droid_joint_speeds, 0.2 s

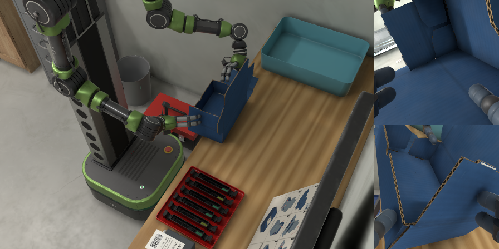R joints -2 -14 90 50 -83 -31, 421 -21 94, 54 77 -34, 75 -26 61, 81, tips 0 -50 145, 12 49 147, -12 47 146. L joints 26 2 77 44 -76 -131, 492 195 117, 18 -96 -23, 42 29 -86, 75, tips 0 42 146, 12 -50 146, -12 -50 147. Torso joints 760. Base. Camera 1010 -932 1522, -33 49 -80, 86 50 -5

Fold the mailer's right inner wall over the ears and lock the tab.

[0.01, 0.00, -0.01, 0.00, 0.00, -0.01, 0.37, 0.000, 0.000, 0.000, 0.000, 0.000, 0.000, 0.000, 0.000, 0.000, 0.00, 0.00, -0.01, 0.00, 0.00, 0.00, 0.21, 0.000, 0.021, 0.000, 0.000, 0.000, 0.000, 0.000, 0.000, 0.000, 0.000, 0.000, 0.000, 0.00]
